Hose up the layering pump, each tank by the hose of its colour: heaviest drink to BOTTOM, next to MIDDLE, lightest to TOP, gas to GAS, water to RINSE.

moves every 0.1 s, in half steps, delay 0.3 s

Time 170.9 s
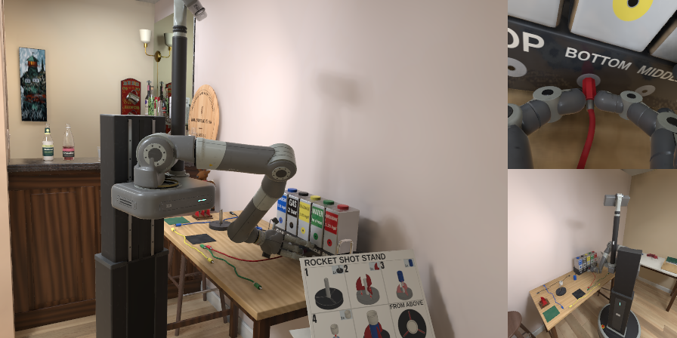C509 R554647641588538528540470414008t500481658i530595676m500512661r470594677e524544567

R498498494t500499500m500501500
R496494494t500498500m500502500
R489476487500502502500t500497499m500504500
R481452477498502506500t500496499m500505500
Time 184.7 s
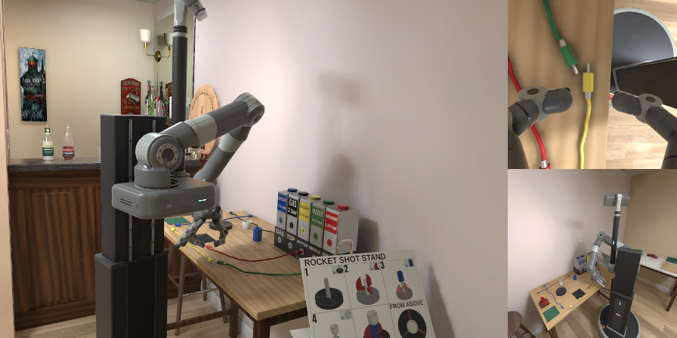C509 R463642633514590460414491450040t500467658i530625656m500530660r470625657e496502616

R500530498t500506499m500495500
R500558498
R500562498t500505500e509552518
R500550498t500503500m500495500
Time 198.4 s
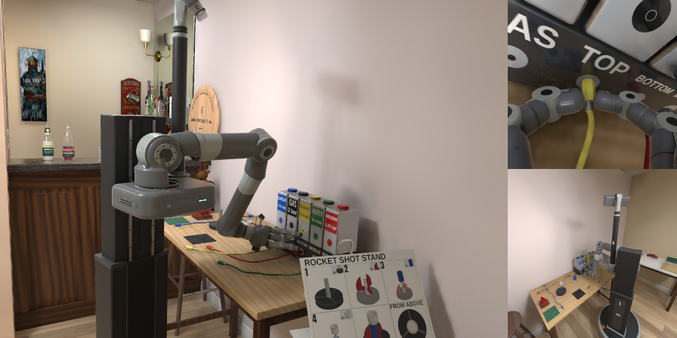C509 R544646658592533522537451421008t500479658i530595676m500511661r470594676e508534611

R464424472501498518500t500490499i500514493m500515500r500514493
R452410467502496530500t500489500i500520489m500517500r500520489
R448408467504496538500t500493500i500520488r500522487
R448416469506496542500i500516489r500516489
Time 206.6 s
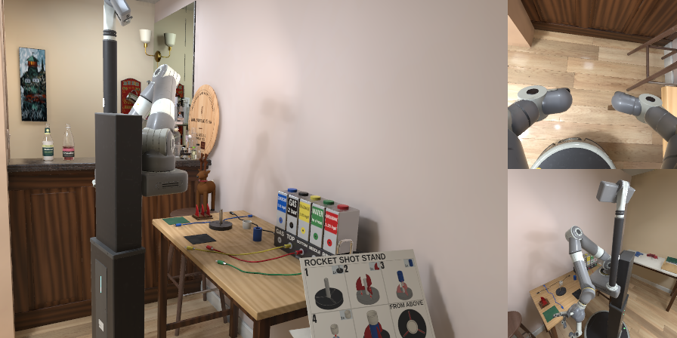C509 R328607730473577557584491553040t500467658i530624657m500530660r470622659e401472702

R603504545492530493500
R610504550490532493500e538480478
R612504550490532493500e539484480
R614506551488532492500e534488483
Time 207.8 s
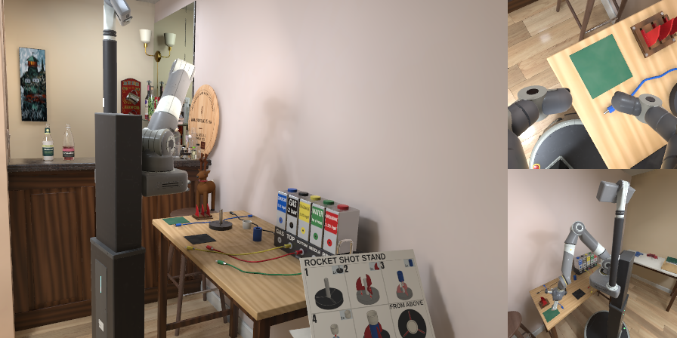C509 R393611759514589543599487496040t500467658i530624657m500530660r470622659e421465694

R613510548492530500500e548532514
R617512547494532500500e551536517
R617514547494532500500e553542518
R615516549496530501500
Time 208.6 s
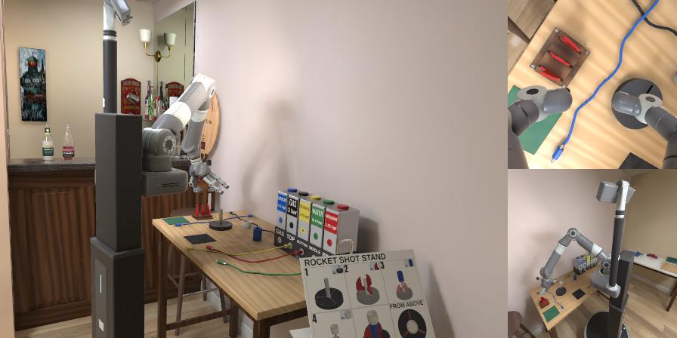C509 R444617781528594520586485452040t500467658i530624657m500530660r470622659e442480701

R613532540509528498500
R612538537512528495500
R612544537512528493500
R608550536512526493500
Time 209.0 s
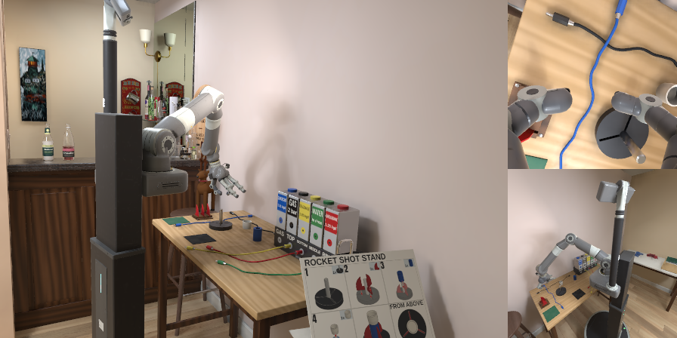C509 R473624792531594513571486431040t500467658i530624657m500530660r470622659e454496706

R603552533511524493500
R578552525508518494500
R549546517508510494500
R522526511506504495500
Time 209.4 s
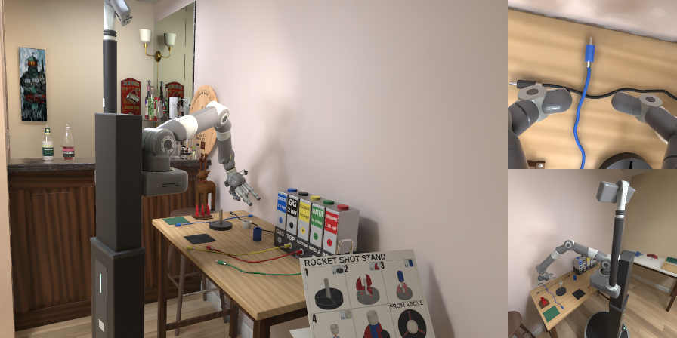C509 R497635800537592513555489417040t500467658i530624657m500530660r470622659e459514711

hold
hold
R498500499
R498506501t500505500m500496500r500502498
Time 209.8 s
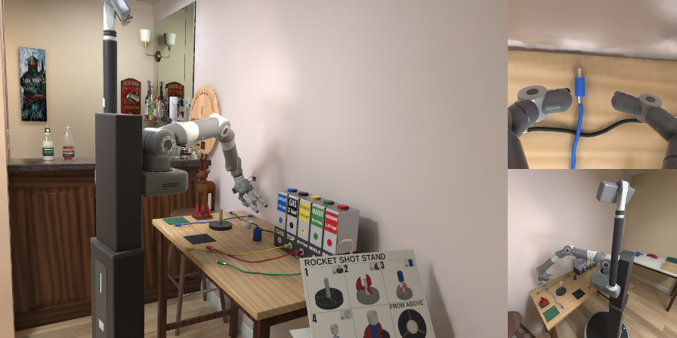C509 R504641803540591513550490414040t500467658i530624657m500530660r470622659e459523713

R490530505t500506500m500495500
R485556508502500499500
R488562507t500504500m500495500r500503497
R495552503m500495500
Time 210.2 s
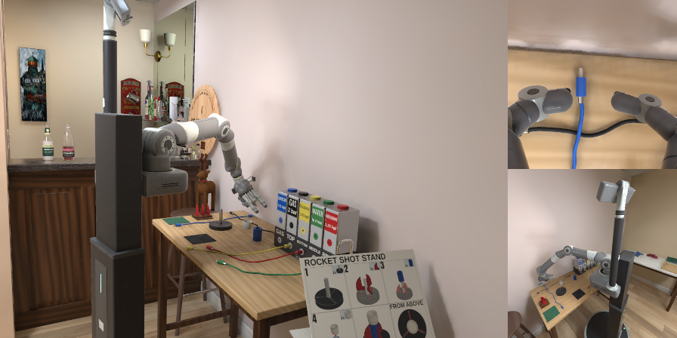C509 R503644803540591514550490414034t500470658i530624657m500528660r470622660e459525714

R498534501t500502500
R498520499t500503500m500495500
R500508500t500504500m500495500
R500504500t500504500
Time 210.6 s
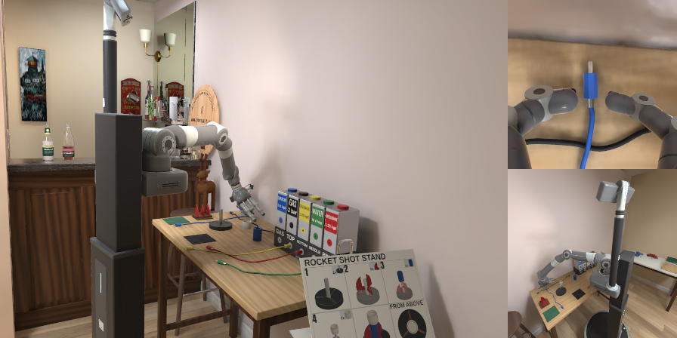C509 R502655804541590514550491414025t500473658i530624657m500522660r470621660e457534716

Rt500504500m500495500
Rt500504500m500495500
Rt500504500
Rt500504500m500495500
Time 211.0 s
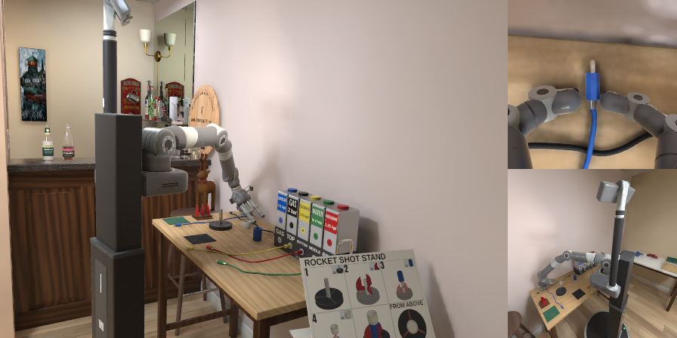C509 R502656804541590515550491414017t500477658i530624657m500517660r470621660e457535716

Rt500499500m500499500
Rt500506496i500497503m500489494r500502498
Rt500513492i500493506m500478486r500498501
Rt500516491m500475484r500494505
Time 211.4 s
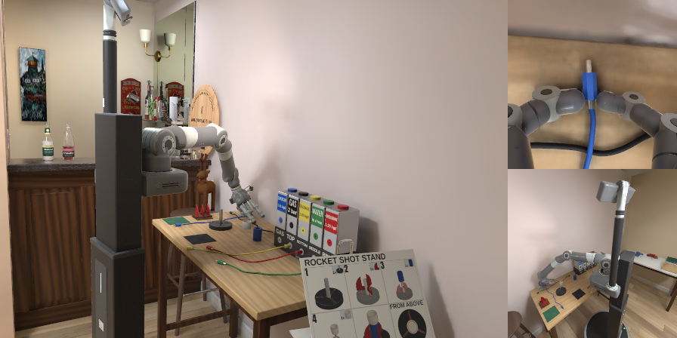C509 R502656804541590515550491414011t500480658i530624657m500514661r470621660e457535716

Rt500514492i500492506m500479487r500492506
Rt500517491i500492506m500476485r500492506
R499498502t500519489i500492506m500473481r500492506
R496476499504500495500i500492505r500492506
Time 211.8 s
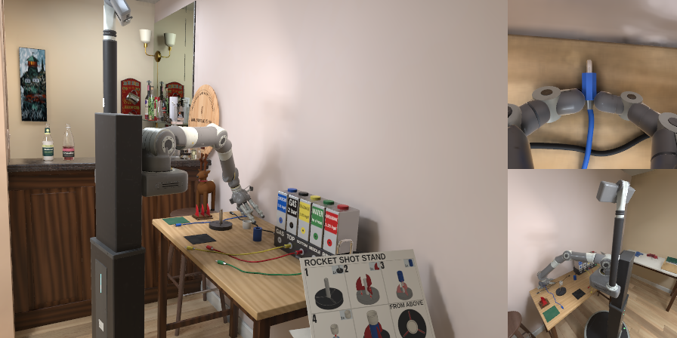C509 R502656804541590514550491414008t500480658i530618662m500512659r470617663e457535716

R494448498507500490500t500519488i500492505m500472480
R489414495511500483500i500492505
R486392492515500477500t500518489i500492505m500473482r500498501e437380508
R482384490516500474500t500519488i500492504m500472480e419382505
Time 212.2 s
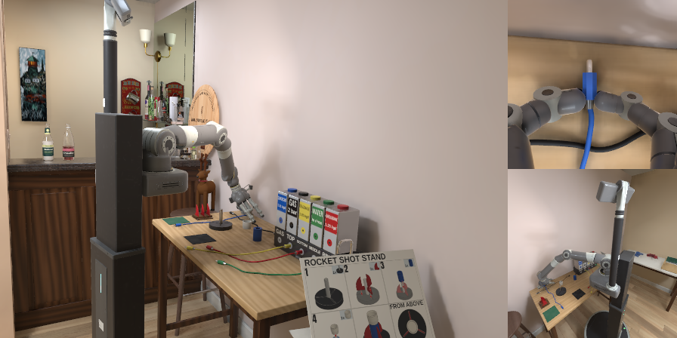C509 R501651804544588516550491414008t500481658i530608670m500512660r470610669e455528717

R479384487515502471500i500495502
R479384487515502469500i500497501r500497501
R479384487518502468500i500496501r500496502
R475382486518504468500r500495503
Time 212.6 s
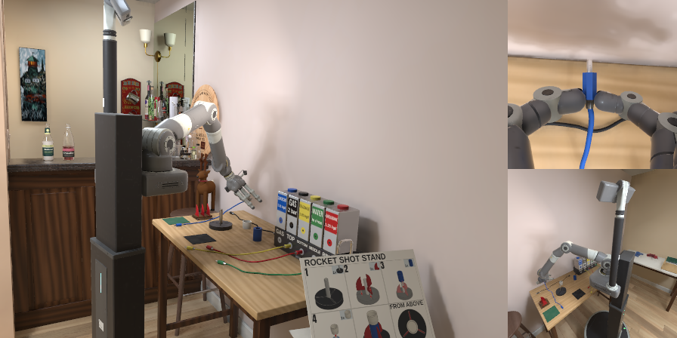C509 R498626802560575527549492413008t500481658i530598675m500512660r470607670e439503717

R471380485516504467500i500497501r500494503
R468380482515504469500
R465380479514504473500
R459380475512504474500r500497501
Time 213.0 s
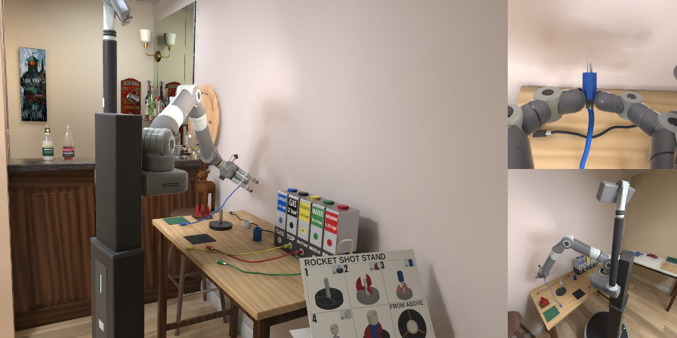C509 R493599799575555535546494411008t500481658i530595676m500512660r470602673e421486713

R456382472511504476500r500496501
R453384469510504480500
R451386469508504481500
R448386466507506483500
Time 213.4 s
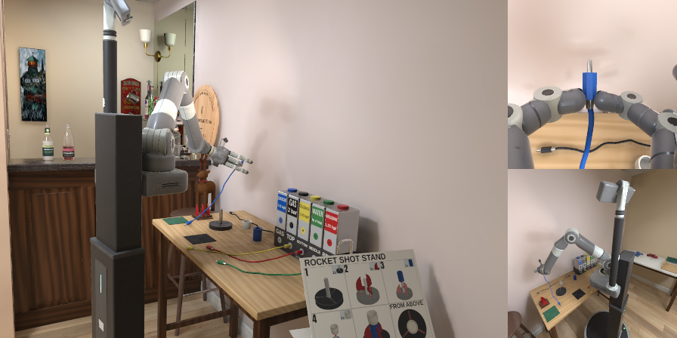C509 R484573793584537539544495410008t500481658i530594676m500512660r470597675e409473703

R446388465506506485500
R446388463506506487500
R446386463504506487500
R449386462504508487500
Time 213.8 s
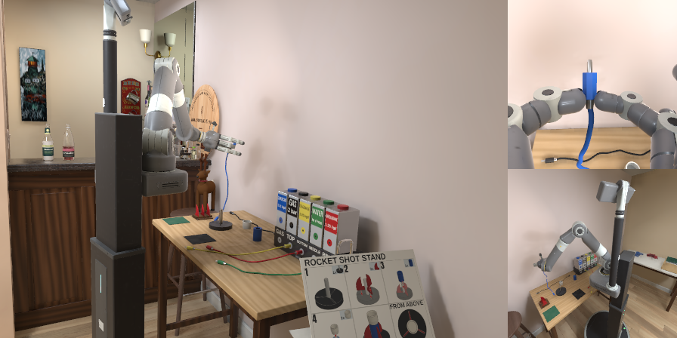C509 R473548785589525539541496409008t500481658i530594676m500512660r470595676e402460689

R451388462505508489500
R457404469503508490500
R468422474502506492500
R478442483502506494500
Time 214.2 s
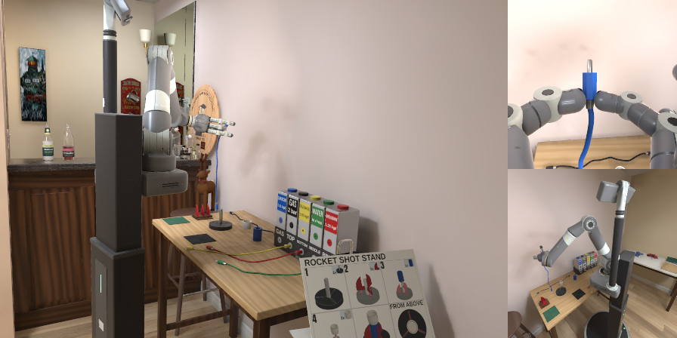C509 R462523776592516537538497407008t500481658i530594676m500512660r470595676e400451673

R484458489
R491478495
R497492497t500517490i500499501m500475484r500498501
Rt500513492i500495502m500480487r500495503
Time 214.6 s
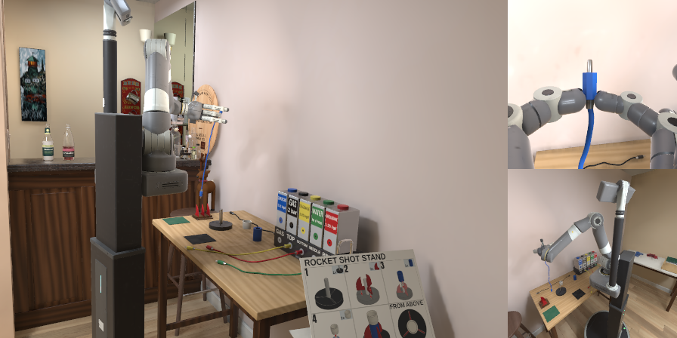C509 R456509771593513534535497406008t500481658i530594676m500512660r470595676e400448665

Rt500510495m500485492r500494503
Rt500509495i500498501r500498501
Ri500502500r500501499
hold
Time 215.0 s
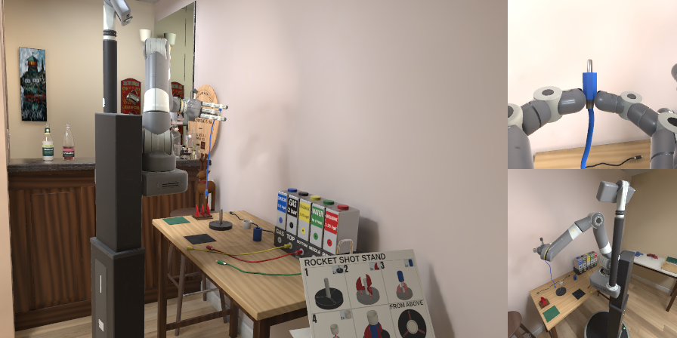C509 R456508771593512533534497406008t500481658i530591677m500512660r470591678e400448664

Ri500502499r500503499
hold
hold
hold
